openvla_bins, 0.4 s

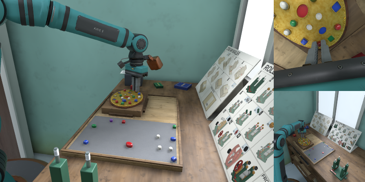R -5 -11 942, -2 94 35, -73 -25 64, 10. Camera 389, 1 -94 -35

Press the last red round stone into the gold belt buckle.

128 130 129 128 128 128 0
